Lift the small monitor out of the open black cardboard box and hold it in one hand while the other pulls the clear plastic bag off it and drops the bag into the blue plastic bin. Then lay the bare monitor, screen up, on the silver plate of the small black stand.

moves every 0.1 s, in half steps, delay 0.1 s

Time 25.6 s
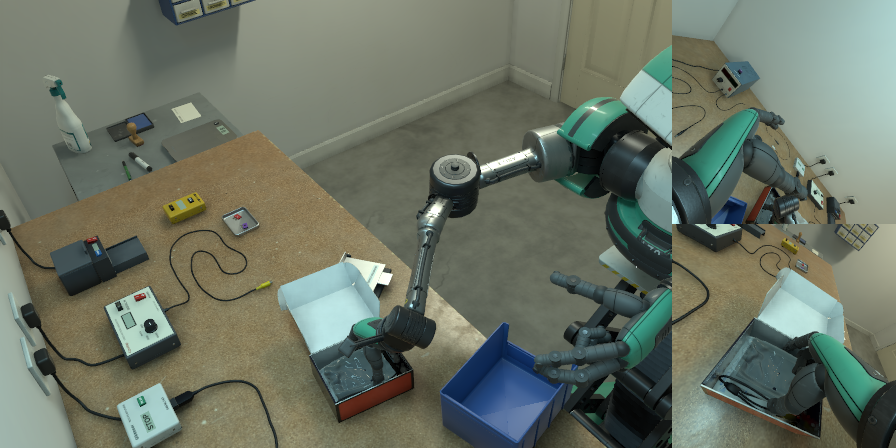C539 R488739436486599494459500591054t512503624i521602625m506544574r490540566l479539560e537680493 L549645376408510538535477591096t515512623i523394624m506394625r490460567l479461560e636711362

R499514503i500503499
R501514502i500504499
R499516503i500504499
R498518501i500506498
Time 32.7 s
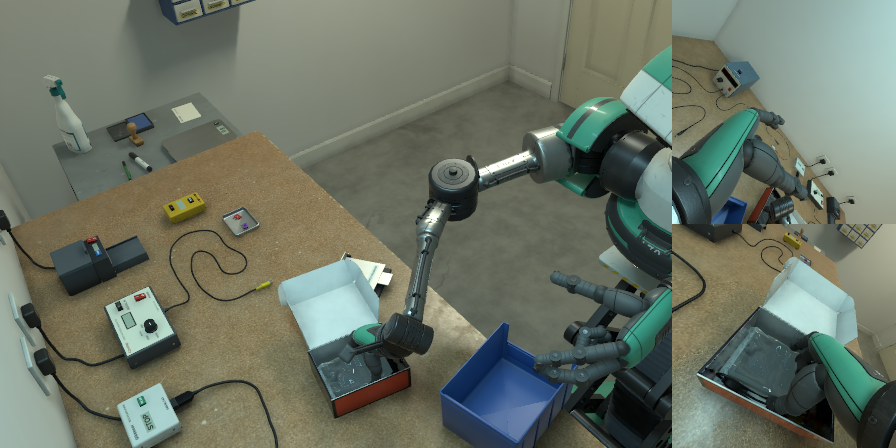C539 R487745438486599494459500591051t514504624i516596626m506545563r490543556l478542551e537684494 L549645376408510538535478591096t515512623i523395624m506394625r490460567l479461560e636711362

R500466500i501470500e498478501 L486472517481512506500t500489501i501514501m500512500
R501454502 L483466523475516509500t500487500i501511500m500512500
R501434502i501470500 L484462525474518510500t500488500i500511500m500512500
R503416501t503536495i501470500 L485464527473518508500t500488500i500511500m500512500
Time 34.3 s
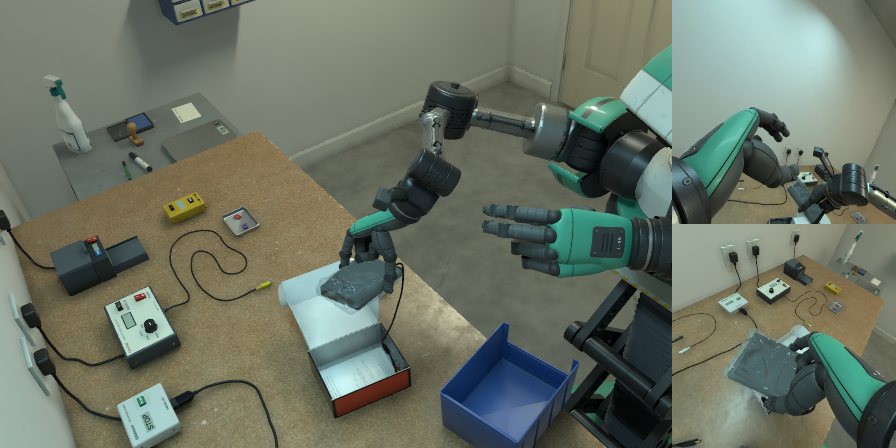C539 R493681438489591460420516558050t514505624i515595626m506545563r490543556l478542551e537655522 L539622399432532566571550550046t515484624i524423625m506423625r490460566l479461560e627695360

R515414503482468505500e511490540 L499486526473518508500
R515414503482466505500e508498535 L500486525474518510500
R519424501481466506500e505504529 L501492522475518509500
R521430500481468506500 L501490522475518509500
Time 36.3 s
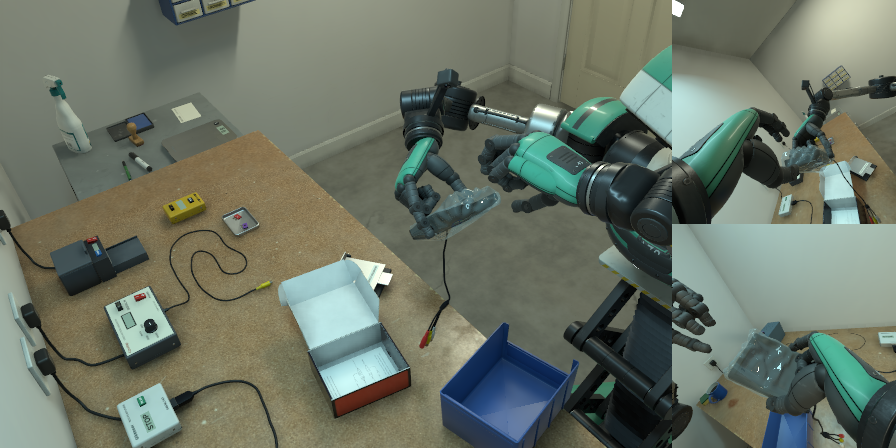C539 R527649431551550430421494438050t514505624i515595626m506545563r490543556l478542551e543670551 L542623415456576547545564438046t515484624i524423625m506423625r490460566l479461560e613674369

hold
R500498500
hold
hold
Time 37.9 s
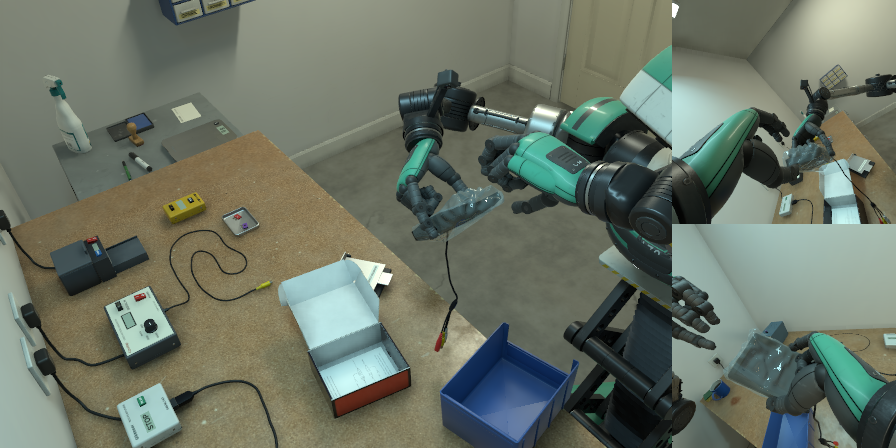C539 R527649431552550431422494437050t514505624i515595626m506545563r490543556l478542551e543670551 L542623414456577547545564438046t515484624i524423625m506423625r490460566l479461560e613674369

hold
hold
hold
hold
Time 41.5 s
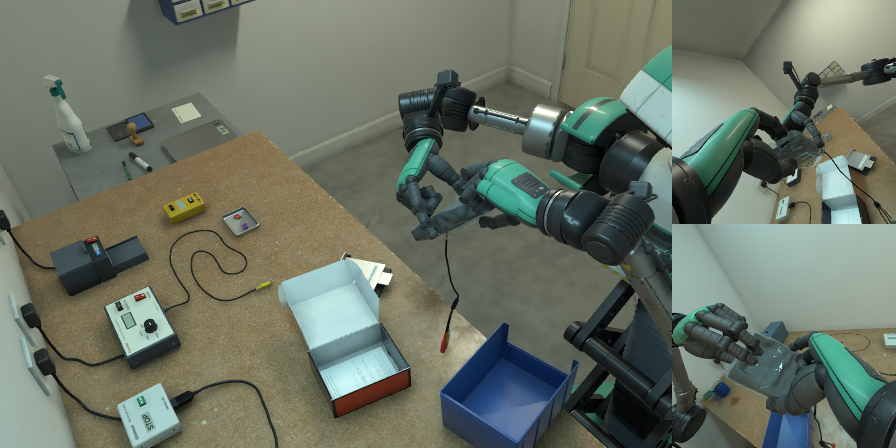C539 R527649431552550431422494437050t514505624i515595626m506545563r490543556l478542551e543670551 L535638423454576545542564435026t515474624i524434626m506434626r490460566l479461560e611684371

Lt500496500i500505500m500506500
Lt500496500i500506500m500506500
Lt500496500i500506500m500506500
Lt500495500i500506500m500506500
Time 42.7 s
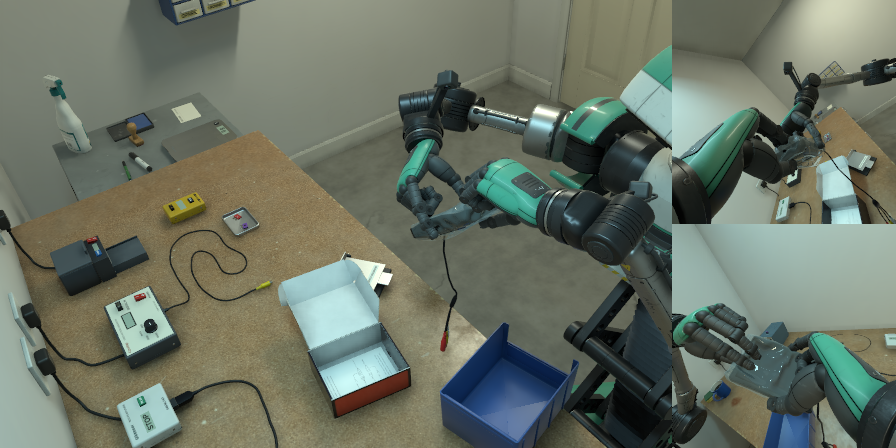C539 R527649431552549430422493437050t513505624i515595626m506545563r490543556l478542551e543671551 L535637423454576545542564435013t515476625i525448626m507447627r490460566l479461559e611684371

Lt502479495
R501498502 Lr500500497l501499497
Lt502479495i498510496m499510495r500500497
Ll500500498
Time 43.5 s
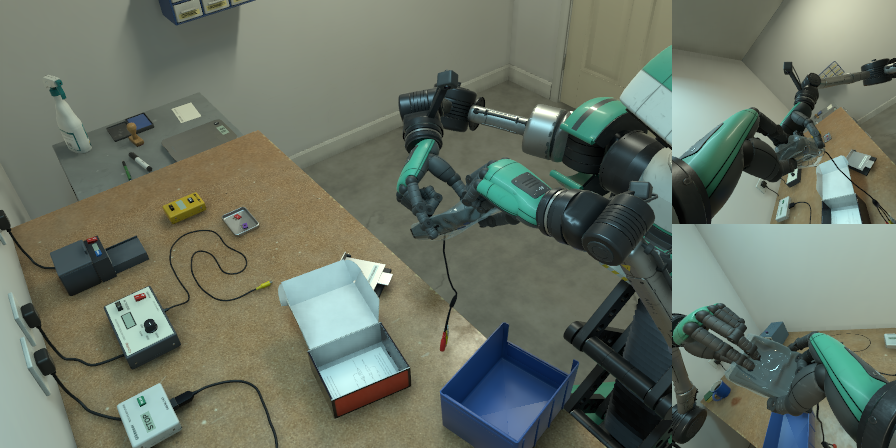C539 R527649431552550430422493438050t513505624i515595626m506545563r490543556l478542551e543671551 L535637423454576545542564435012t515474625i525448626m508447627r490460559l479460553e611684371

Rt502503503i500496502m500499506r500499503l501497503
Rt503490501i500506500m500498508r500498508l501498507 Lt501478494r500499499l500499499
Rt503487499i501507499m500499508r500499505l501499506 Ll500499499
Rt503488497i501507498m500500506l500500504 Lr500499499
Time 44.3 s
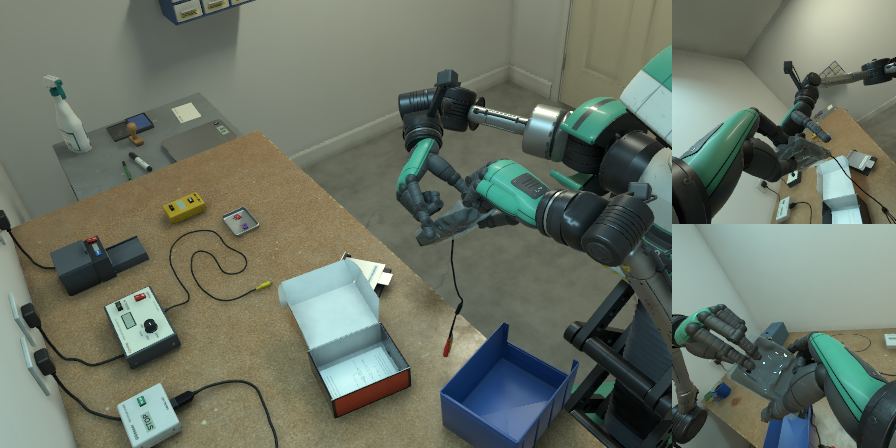C539 R527649431552549430422493437067t515490624i515601625m506543574r490541564l478539559e543671551 L535638423454576545542564435012t514475625i525448626m508447627r490458556l478458551e611684371

R485524518497500504500 Lr500499500
R480528522497500504500r500499501
R480528522497500504500
R479528521497500504500
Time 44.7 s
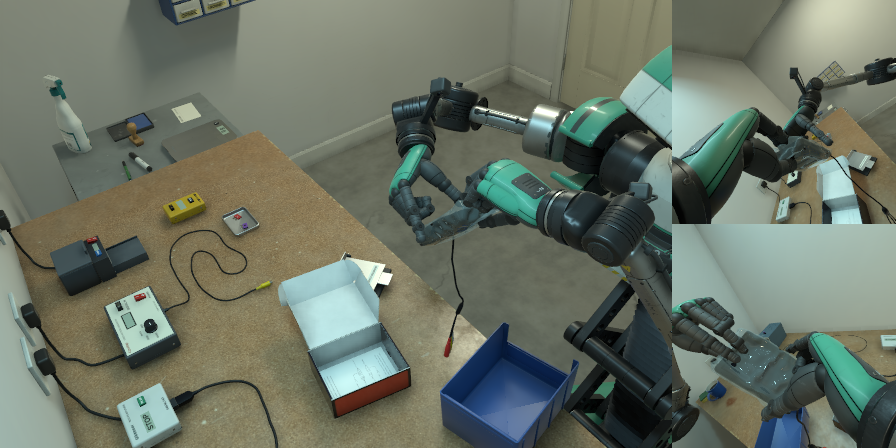C539 R524654435551550429422490438066t515491624i515601625m506543574r490540566l478539559e545673554 L535638423454576545542564435012t514475625i525448626m508447627r490457556l478458551e611685371

R480526518497502502500
R488516511497502502500
hold
hold
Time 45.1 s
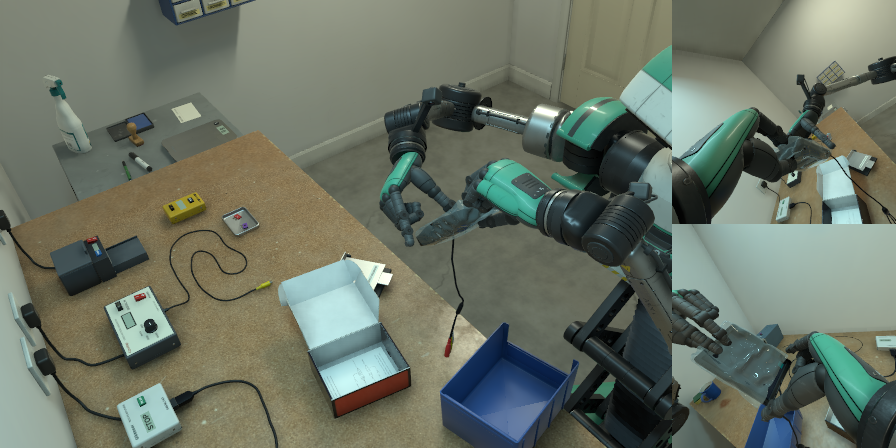C539 R520658438549549428422487439066t515491624i515601625m506543574r490540566l478539559e547675558 L535638423454576545542564435012t514475625i525448626m508447627r490457556l478458551e611684371

hold
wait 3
R510508501501512497500
R517514502499522494500
R514508501
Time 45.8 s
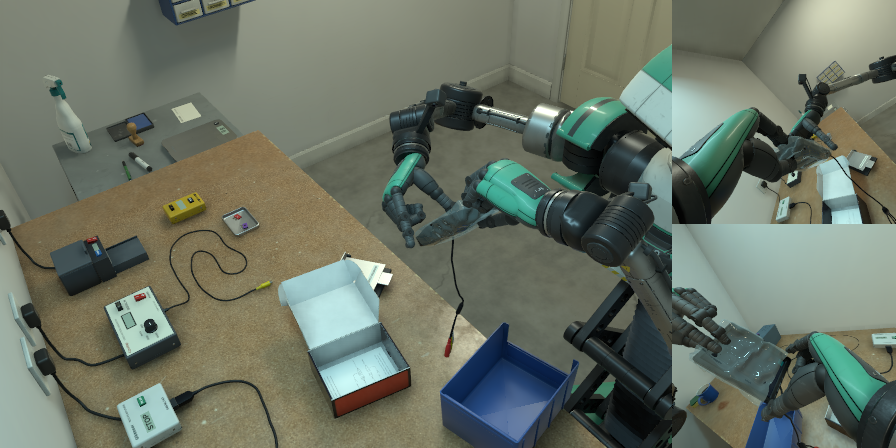C539 R521660438545548425418489443066t515491624i515601625m506543574r490540566l478539559e548675559 L535638423454576545542564435012t514475625i525448626m508447627r490457556l478458551e611684371

R507500501499506498500
hold
R500500500500500500500
hold
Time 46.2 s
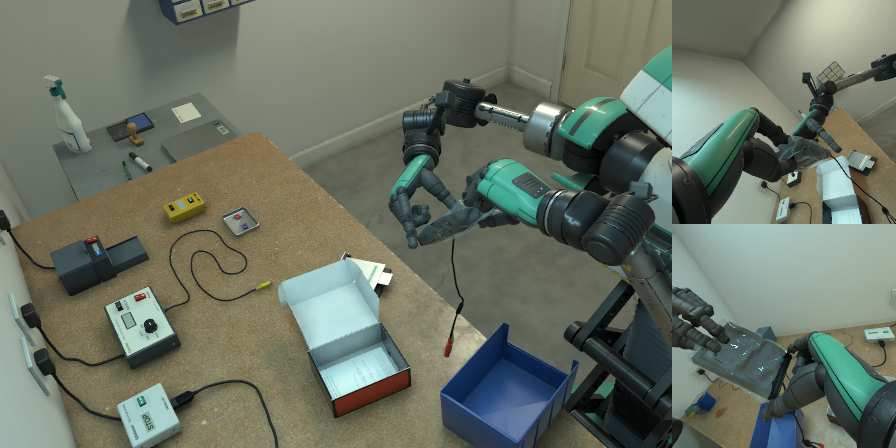C539 R522660438542547423416490447066t515491624i515601625m506543574r490540566l478539559e550675561 L535638423454576545542564435012t514475625i525448626m508447627r490457556l478458551e611684371

hold
hold
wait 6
Rt500505500i500497500
Rt500506500
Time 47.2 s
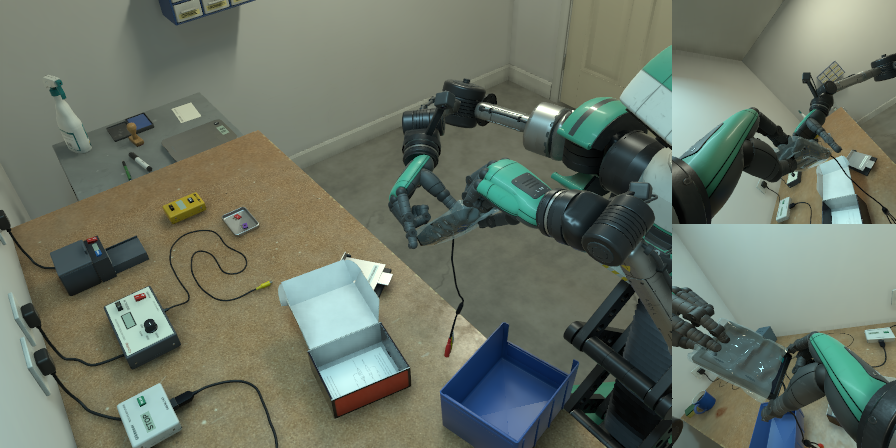C539 R522660438543547423416490447066t515491624i515600625m506543574r490540566l478539559e550675561 L535638423454576545542564435012t514475625i525448626m508447627r490457556l478458551e611684371

Rt500505500i500498500
Rt500505500i500502499
Rt500506500i500508498
Rt500503500i500506498
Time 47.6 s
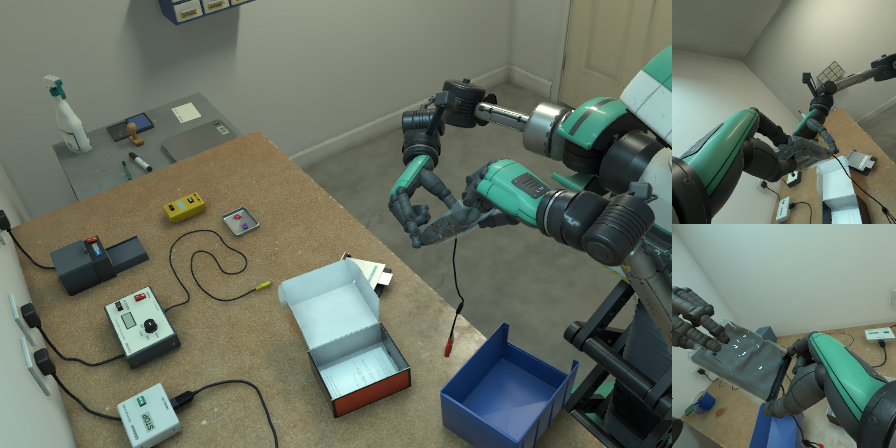C539 R522660438543547423416490447056t515498624i515594627m506543574r490540566l478539559e550675561 L535638423454576545542564435012t514475625i525448626m508447627r490457556l478458551e611684371

Rt500503500i500503499m500500498r500500498l500500499
Rt500503500i500498500m500500497l500500498
Rt500504501i500497501r500501498
Ri500497500m500500498r500501498
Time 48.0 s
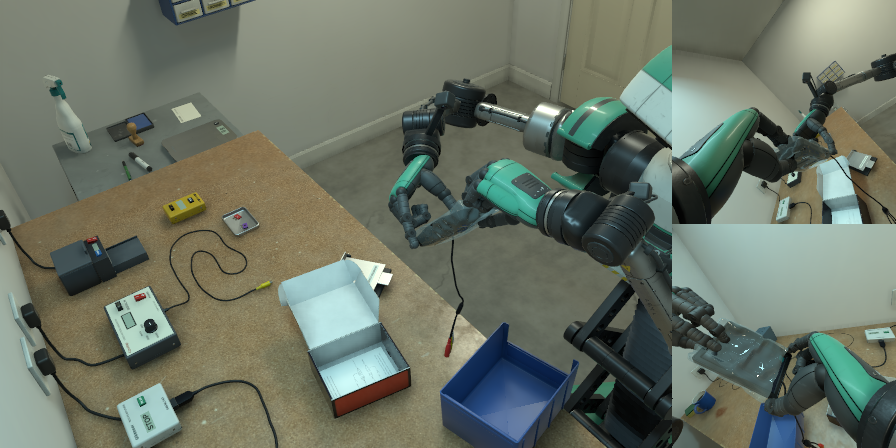C539 R522660438543547423416490447053t515502624i515598626m506543572r490540564l478539558e550675561 L535638423454576545542564435012t514475625i525448626m507448627r490457556l478458551e611684371

Rt500503500i500497500l501500499
hold
hold
Rt500503500i500498500
hold
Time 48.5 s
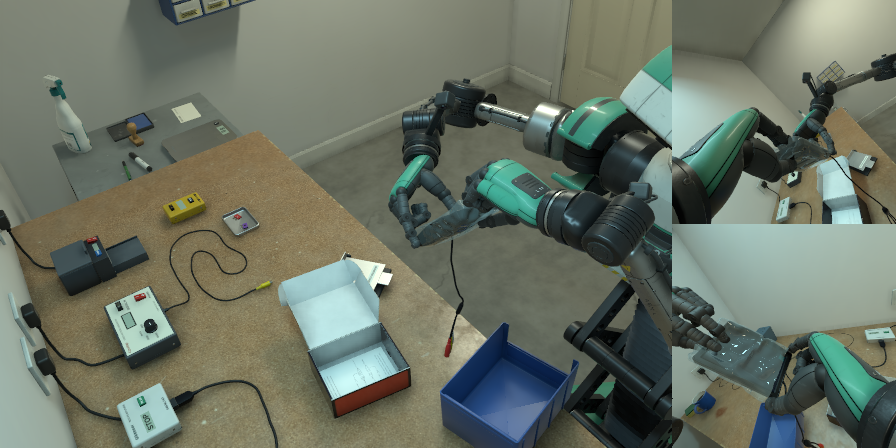C539 R522660438543547423416490447051t515504624i515595626m506543571r490541563l479539557e550675561 L535638423453576545542564435012t514475625i525448626m508447627r490457556l478458551e611684371

hold
Rt500504500i500497500
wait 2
R502496499
R503494498
R506490494
R509486491
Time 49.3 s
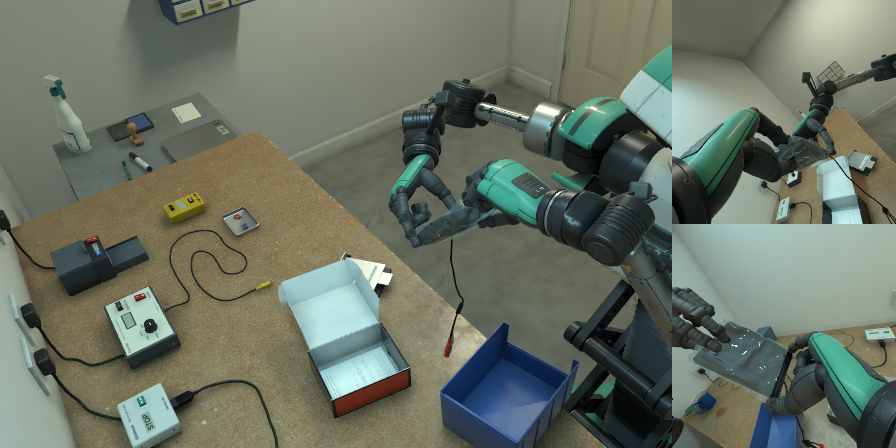C539 R523660438543547423416490447050t514504624i515595625m506543571r490541563l479539557e550675561 L535637423453576545542564435012t514475625i525449626m507447627r490457556l478458551e611684371

R509482491t501505501i500496501
R509482491
R510482490
R510482490
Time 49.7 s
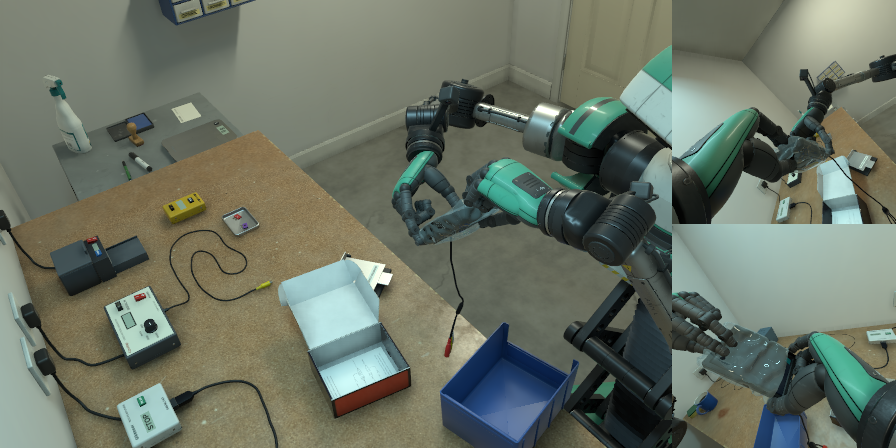C539 R524657436543547423416490447050t513504624i514595625m506543571r490541563l479539557e549674559 L535637422453576545542564435012t514475625i525449626m507448627r490457556l478458551e611684371

R508486493
hold
hold
hold
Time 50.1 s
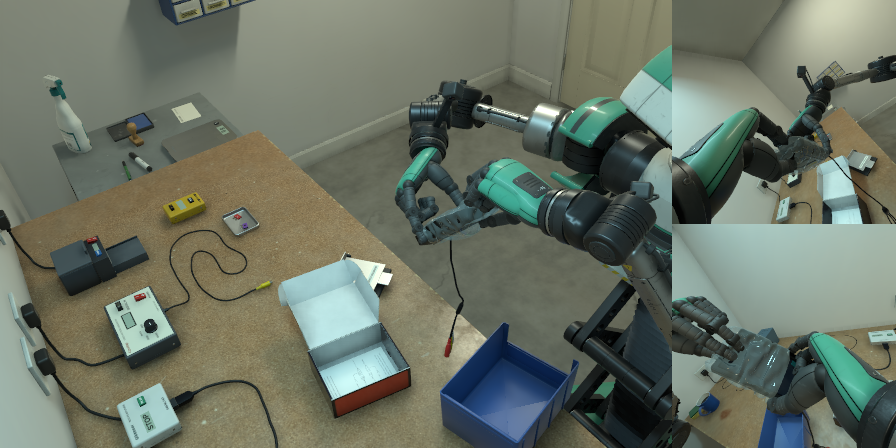C539 R525655434542547423416490447050t512504625i514595625m506543571r490541563l479539557e548673558 L535637422453576545542564435012t514475625i525449626m507448627r490457556l478458551e611684371

R501502502
R497506504
hold
R499502503
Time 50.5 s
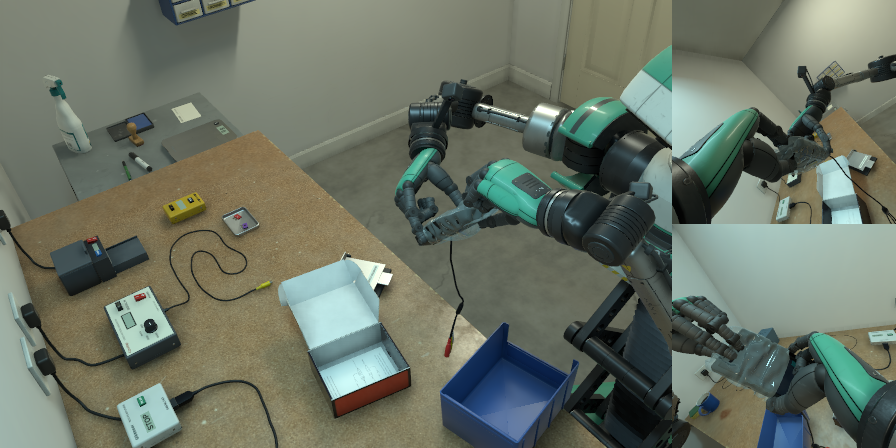C539 R525655435543547423416489447050t514504625i514595625m506543571r490541563l479539557e548674558 L535638423454576545542564435012t514475625i525449626m507448627r490457556l478458551e611684371

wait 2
Rt501508500i501493501
Rt501519499i501482501m500500499r500500499l500501499
Rt502531496i502469499m500500497r500501497l500501498
Rt502538493i502462497r500500497
Rm500500497r500500497l500501498
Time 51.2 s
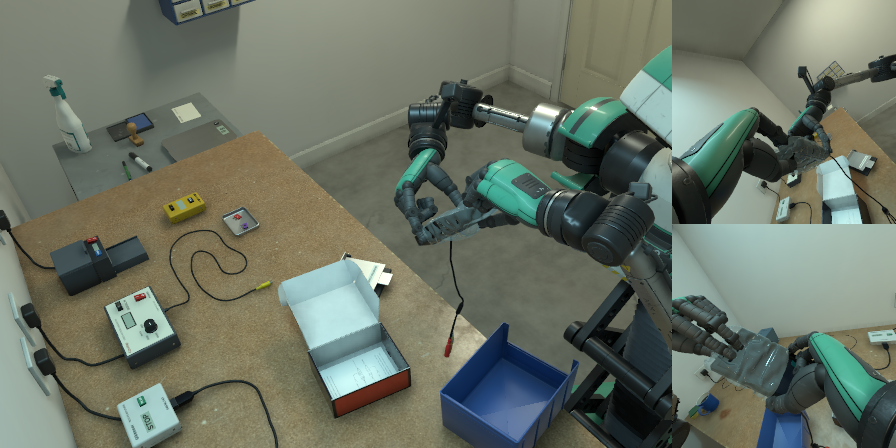C539 R525656435543547423416490447048t515506625i515594625m506544569r490541562l479540556e548674559 L535638423454576545542564435012t514475625i525449626m507448627r490457556l478458551e611685371

Rm500500497r500501497l500501498
Rt503538493i503462496m500500497r500501497l500501498 Lt502479495
Rm500500497l500501498 L504492495t502482496i497508497m498508496
Rt503539492i503461495m500501498r500501498 L509486491t502484496i497507497
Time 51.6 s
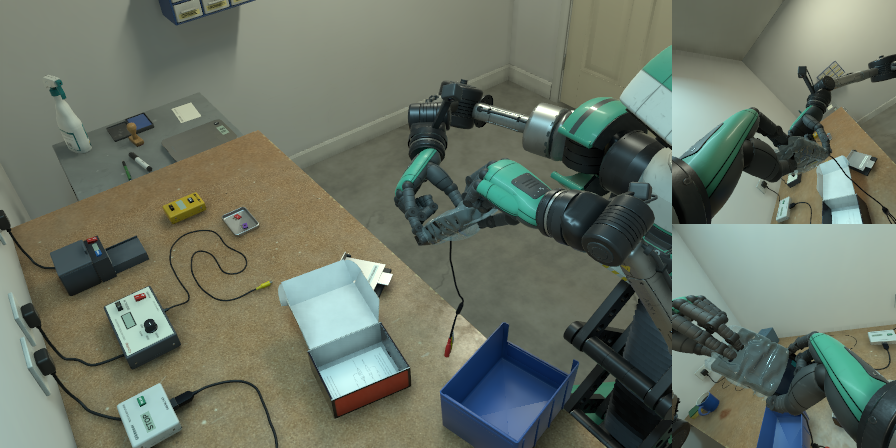C539 R525656435543547423416490447047t515506624i515594625m506544565r490542558l478541553e548674559 L535638423454576545542564435012t514475625i525449626m507448627r490457556l478458551e611685371

L510480490t502485497i497507498m499507497
R500500500 L512480489t502486497i498506498r500500501l501501501
L512480489t501488498m500506497r500501502l501501502
L509482491t501490498r500501502
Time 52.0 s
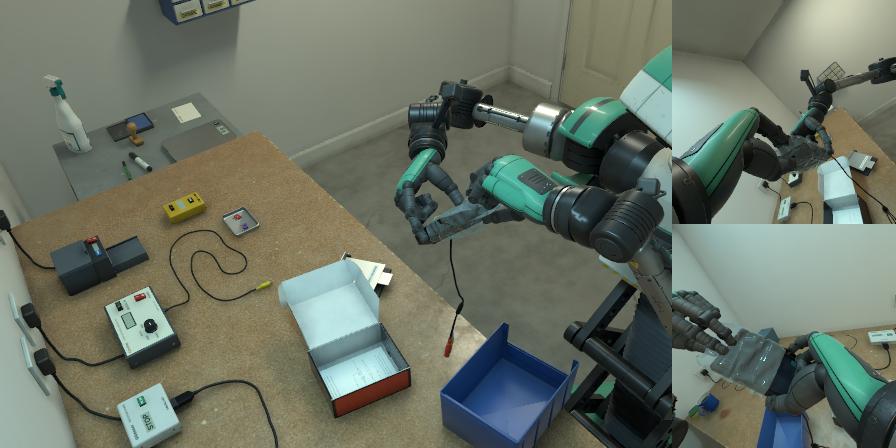C539 R525656435543547423416490447048t516506624i515593625m506544563r490543556l478542552e548674558 L536635421454576545542564435008t514472625i524449626m507448627r490457556l478458551e611683371

L506488494r500501502l500501502
Lt500497499r500501502l500501502
L500500500r500501502
Lr500500502l501500502
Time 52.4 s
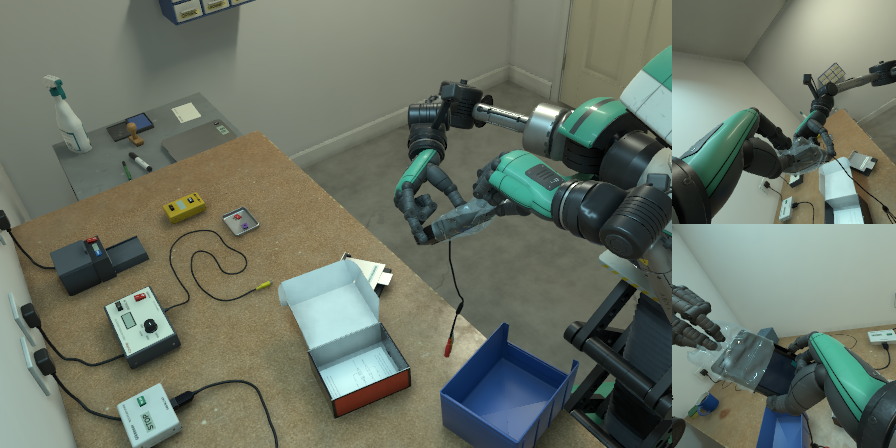C539 R525656435543547423416490447048t514506624i515593625m506544563r490543556l478542552e548674559 L538632419453576546542564436000t515466624i524453625m507452625r490459559l478460554e611681370

Lt501494499i499503499m499503499
Lt501487496i498506497m499507497
Lt501486495i498507497
Lt502485495m499507496r500500499l500500499
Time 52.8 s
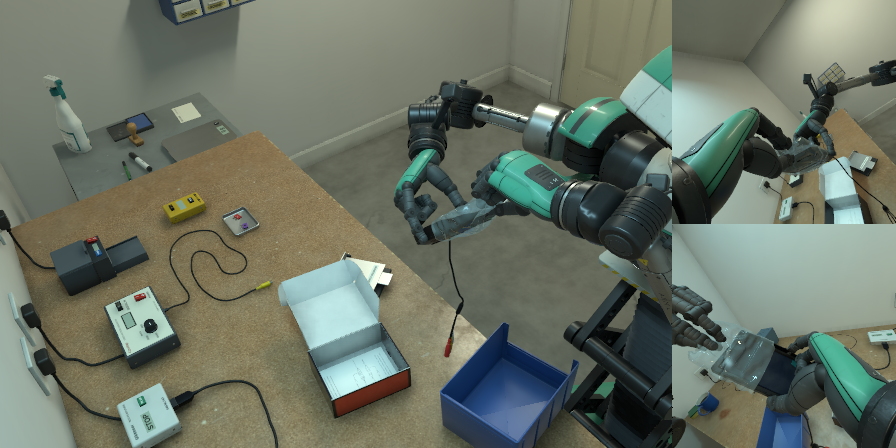C539 R525656435543547423416490447048t514506624i515593625m506544563r490543556l478542552e548674559 L538632419453576545542564436000t515465624i524453624m507453625r490459561l479460555e611681370

Rt505540492m500501499l500500499 Lt502484495i497508497m498508496
Lt502482494
Lt502481493i496508496m499509495
Lt502480493i496509496r500500499l500500499
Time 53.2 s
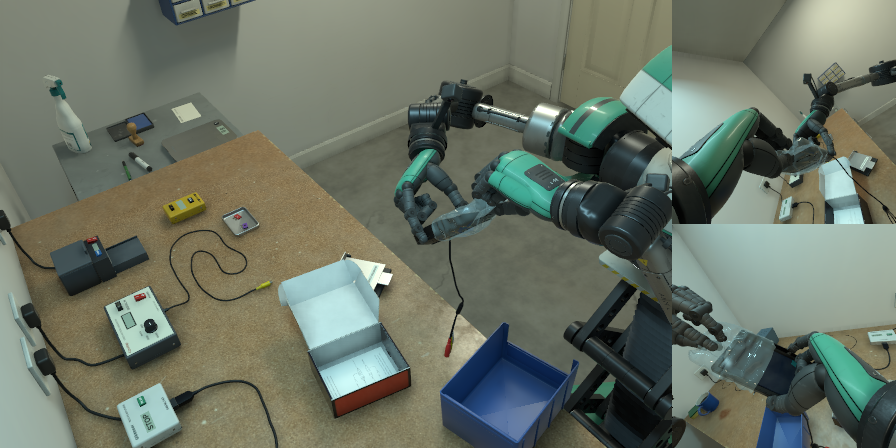C539 R525656435543547423416490447048t515506624i515593625m506545563r490543556l478542551e548674559 L538632419454576545542564436000t515464624i524454624m504455624r490459560l479460554e611681370

Lt502480492m500508495
Lt502478491i495510495m498510494
L503496498t502477491r500499499
L506490494t502476490i495512494m498511493l500499499
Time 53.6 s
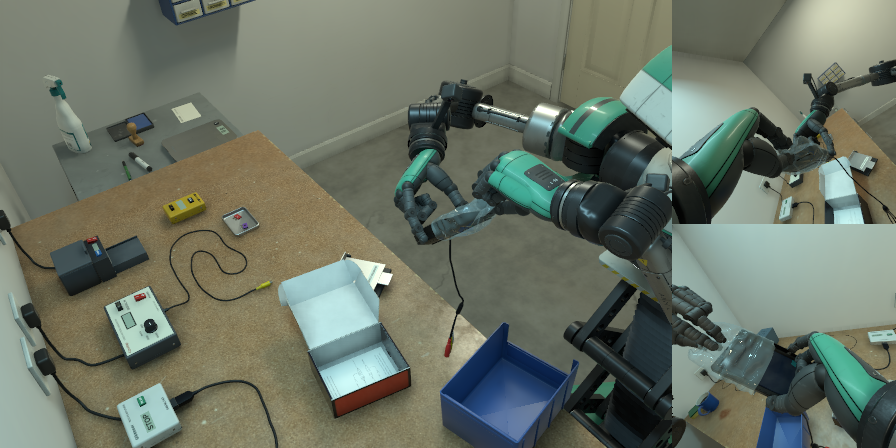C539 R525656435543547423416490447048t515506624i515593625m506545562r490543556l478542551e548674559 L538632419454576545542564435000t515464624i522452625m506454625r490459559l478460554e611681370

L509484491t503475490i498514494
L511478487t503474489i497515493m499512493r500500499
L514474483
L517470481t503473488m499512492
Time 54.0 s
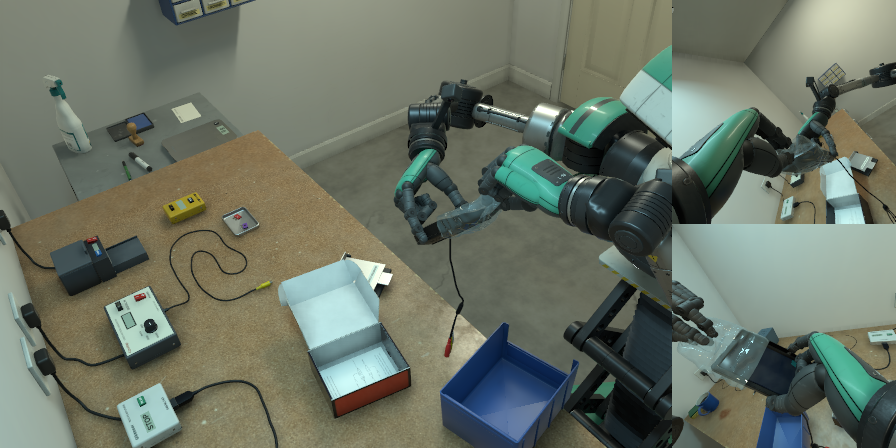C539 R525656435543547423416490447048t515506624i515593625m506545562r490543556l478542551e548674559 L539629417453576545542564436000t516463624i524453625m506455625r490458558l478459553e612679370

L519466480t503471487i494514493m498513492r499499499l500500499
L521462477t503470486i493515493m498513491
L522460474t503470485m498514491r500499499
L522458474t503469485i493516492r500500499
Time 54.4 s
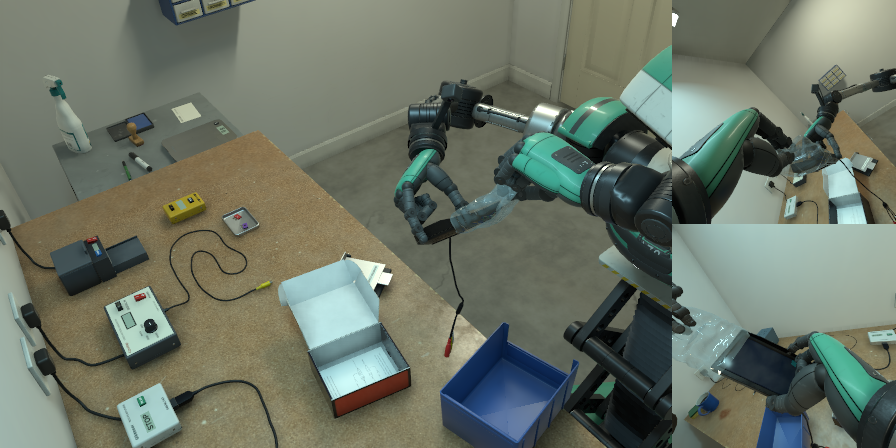C539 R525656435543547423416490447048t515506624i515593625m506545562r490543556l478542551e548674558 L543621412453576546542564436000t516463624i525453625m506455625r490457557l478459552e613674369

L522458474t503468484l501499499
L522460474r500500499
L515472482
L508488493
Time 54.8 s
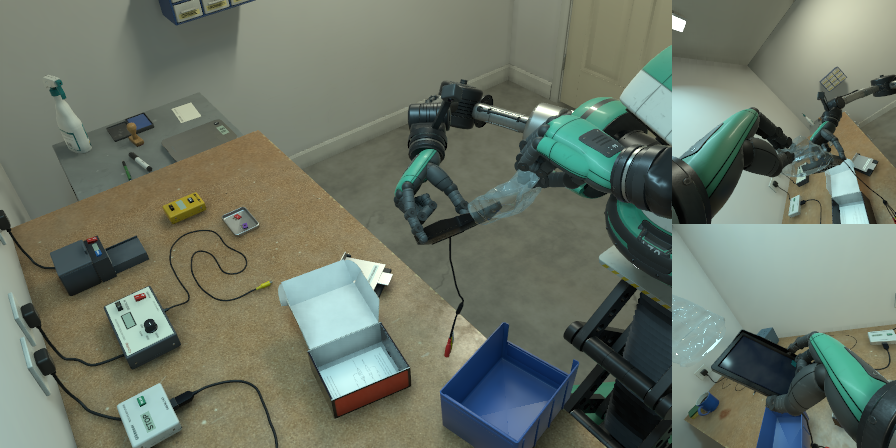C539 R525656435543547423416490447048t515506624i515593625m506545562r490543556l478542551e548674559 L548613407453576546542564436000t516463624i525453625m506455625r490457556l478458551e614667369

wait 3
L501498502
hold
hold
R492496518503504501500 L503520501497502499500
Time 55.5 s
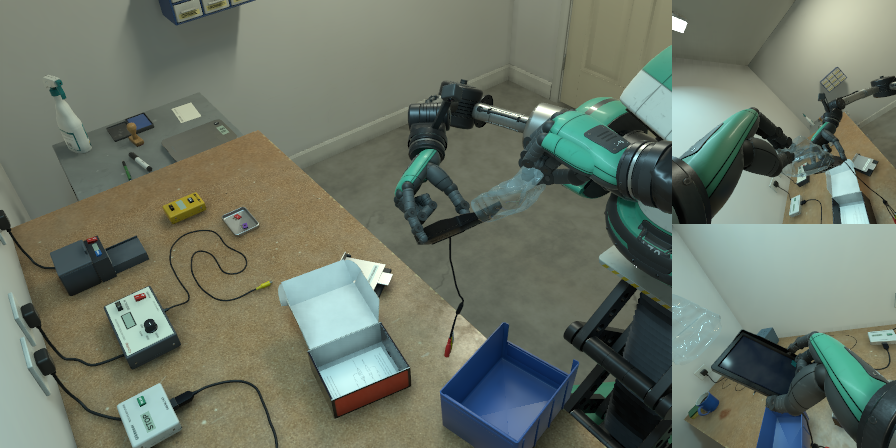C539 R525656435543547423416490447048t515506624i515593625m506545562r490543556l478542551e548674558 L548612406453576546542564436000t516463624i525453625m506455625r490457556l478458551e614665369

R480494539506510503500 L507542501
R470492561512516505500 L511564503496504497500
R462490576516518505500 L515582503494506497500
R459488583516520505500 L516590505494508497500
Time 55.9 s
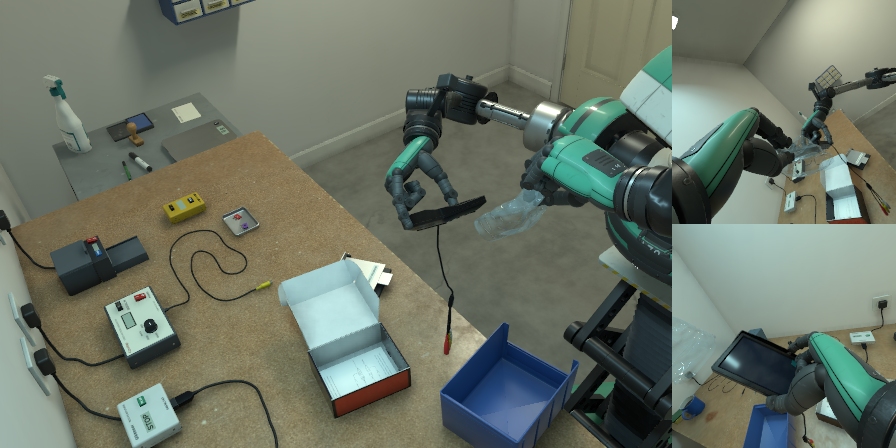C539 R519655444535553423412491454048t515506624i515593625m506545562r490543556l478542551e551673562 L550623407455578544541562433000t516463624i525453625m506455625r490457556l478458551e615672367

R459488583517522506500 L515592503494506497500e526568481
R459488583519522505500 L515592503494506497500e530566483
R459488583518522504500 L517592502494508497500
R457488584518520504500 L514590501494508497500
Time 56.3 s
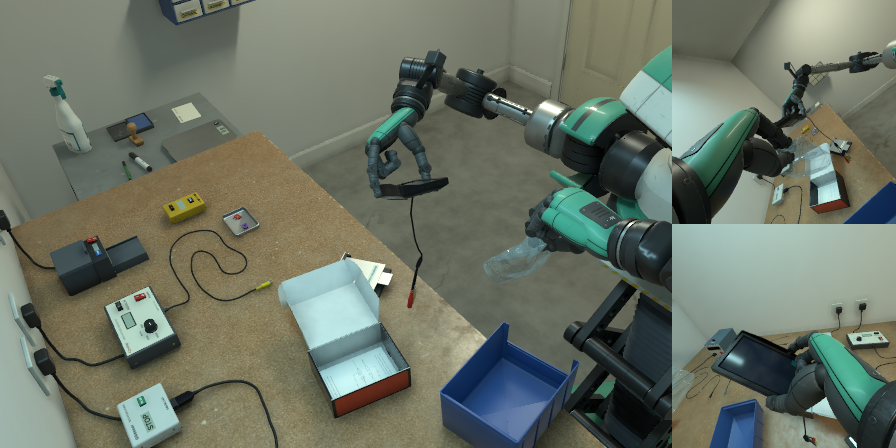C539 R510653463520564426406492468048t515506624i515593625m506545562r490543556l478542551e557673568 L553643407459581542539558428000t516463624i525453625m506455625r490457556l478458551e620688363

R457488584519520501500 L513590502494508497500
R458488581519522501500 L510586501
R458490581519522501500 L508582502496504497500
R458488581519522501500 L505576502
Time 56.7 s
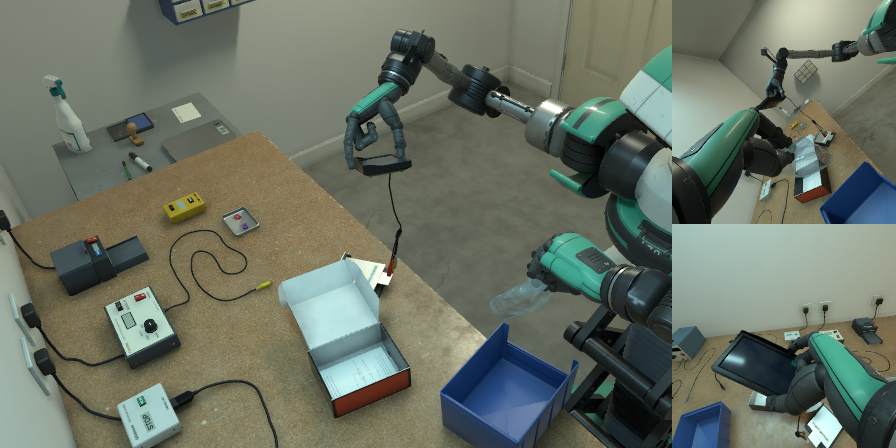C539 R500651481508574433402495482048t515506624i515593625m506545562r490543556l478542551e559672571 L556663408462583541537555425000t516463624i525453625m506455625r490457556l478458551e627702362

R455488580519522501500 L504570500499502498500
R455488580520522498500 L503568501499502498500
R455488580519522496500 L503568501
R457488579520522498500e490486487 L503570501497502499500
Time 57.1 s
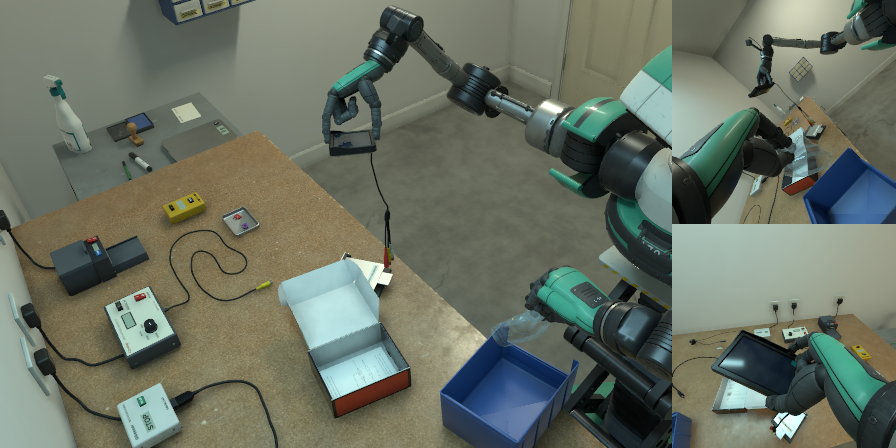C539 R490649499499582443400497498048t516506624i515593625m506545562r490543556l478542551e559671570 L557678408463584541536553423000t516463624i525453625m506455625r490457556l478458551e633712364

R457488579520524498500e488484486 L500570500
R454488578519524496500e482484480 L500568500
R453490579519522494500e483482478 L500570500499502498500
R452488578519522494500e478478473 L500568500
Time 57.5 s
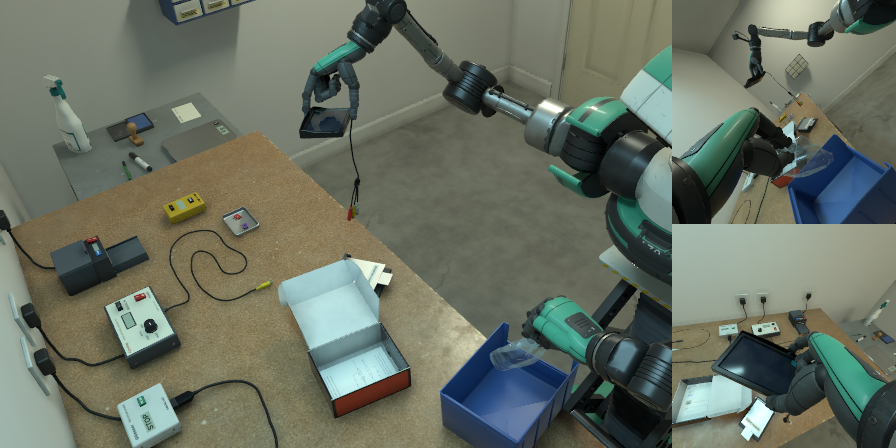C539 R480648517493589456401499514048t516506624i515593625m506545562r490543556l478542551e556669567 L557694408464584540536552423000t516463624i525453625m506455625r490457556l478458551e640720366

R452488578519524494500 L500568500
R454490577518524492500 L502568499498502501500
R458490572517522493500 L502566499
R472492543512514498500 L502540499
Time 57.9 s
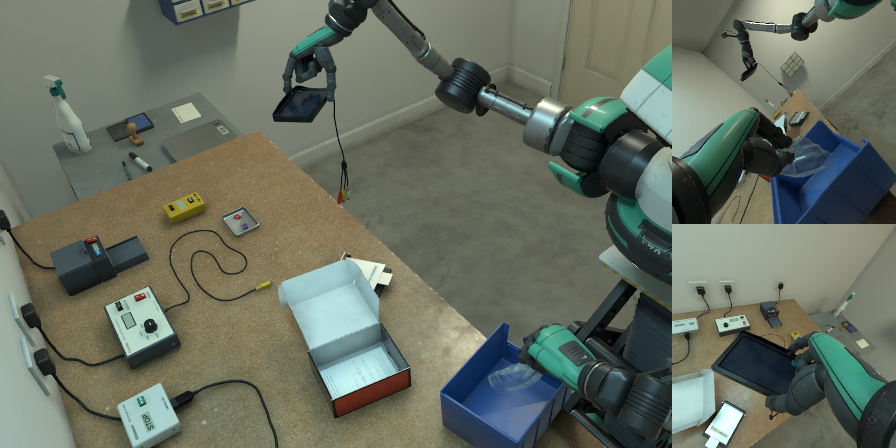C539 R470646535493595469405503531048t516506624i515593625m506545562r490543556l478542551e551664561 L557709408464585540535551422000t516463624i525453625m506455625r490457556l478458551e647726369

R489496513 L500512500499500498500
hold
L503498501
hold
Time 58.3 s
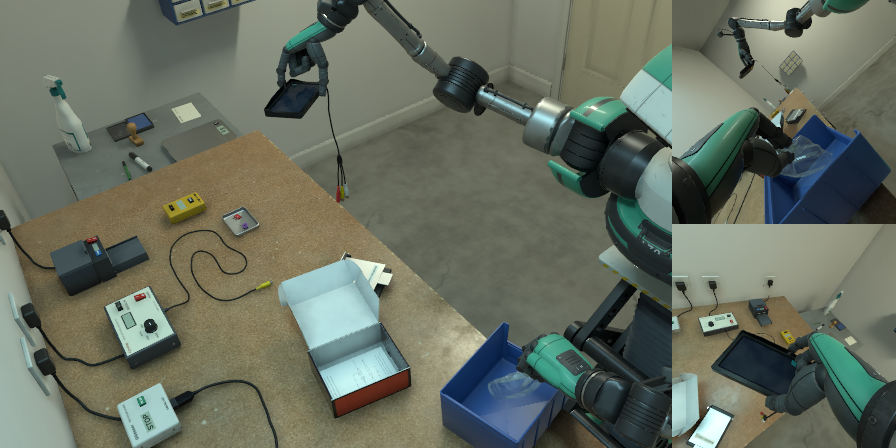C539 R467645538492596473406502534048t516506624i515593625m506545562r490543556l478542551e550662558 L557712408465585539535551421000t516463624i525453625m506455625r490457556l478458551e648728370

hold
hold
R499498498
hold
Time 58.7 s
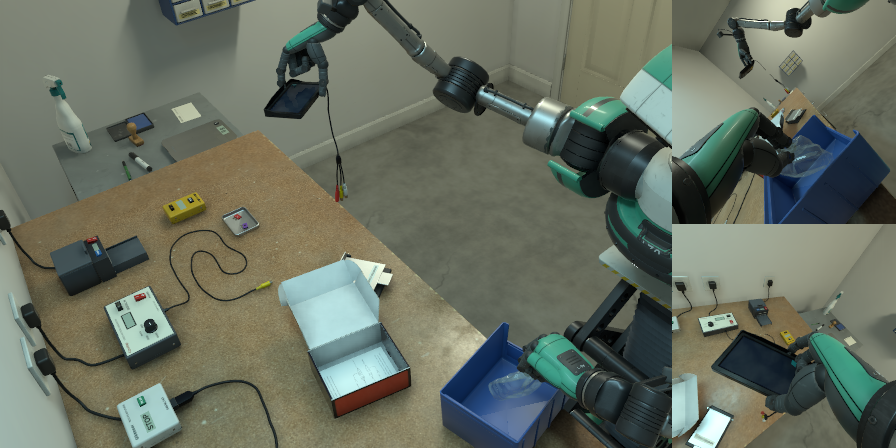C539 R467645538492596473406502535048t516506624i515593625m506545562r490543556l478542551e550662558 L557712408465585539535551421000t516463624i525453625m506455625r490457556l478458551e649728370

L500500500
hold
hold
hold
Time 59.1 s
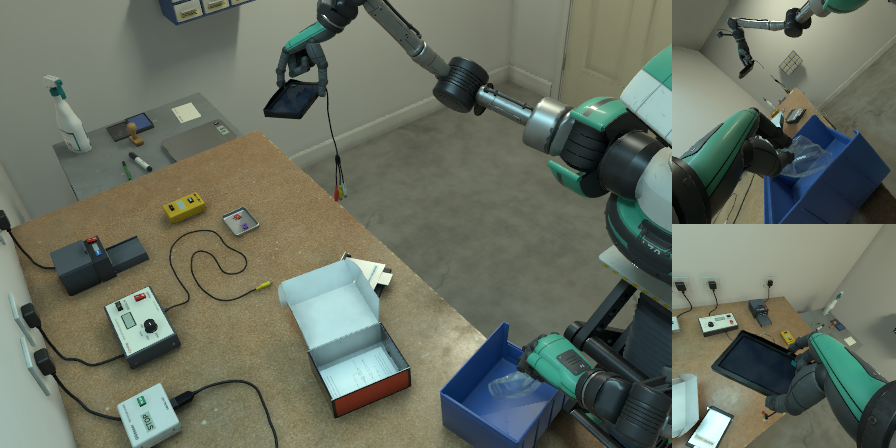C539 R467645538492596473406501534048t516506624i515593625m506545562r490543556l478542551e550661558 L557712408465585539535551421000t516463624i525453625m506455625r490457556l478458551e649728370

hold
hold
hold
hold
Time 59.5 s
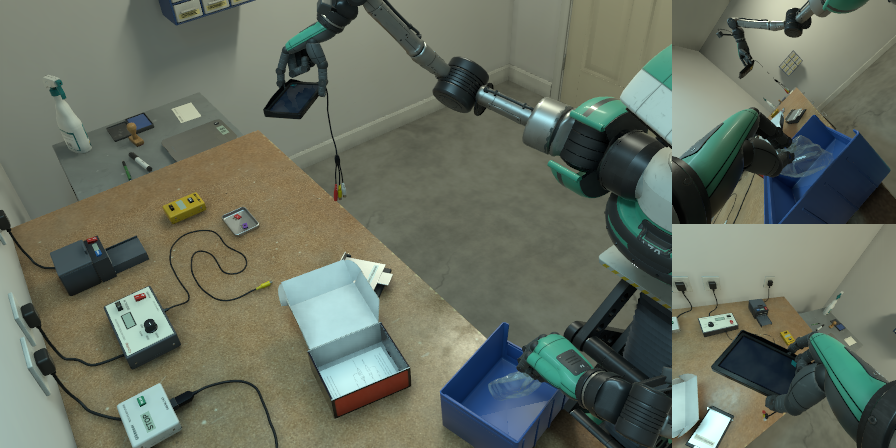C539 R467645538492596473406501534048t516506624i515593625m506545562r490543556l478542551e550661558 L557712408465585539535551421000t516463624i525453625m506455625r490457556l478458551e649728370

hold
Lt503470485m498513491
Lt501483493i497504498m500501497r500501502l500501501
Lt499507500i500485502m500484501r500501504l501502505
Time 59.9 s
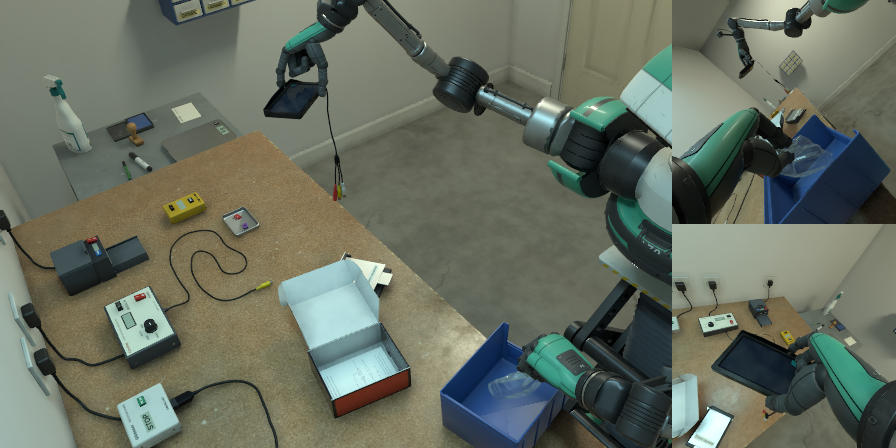C539 R467645538492596473406501534048t516506624i515593625m506545562r490543556l478542551e550661558 L557712408465585539535551421000t516463624i525452625m506455625r490457556l478458551e649728370

Lt498523501i501472501m500465503r500502505l501503506
Lt498528502i501472500m500469501r500501504l501502506
Lt499519501i499485499
Lt500506499i498492499m500495498r500500502l500500503
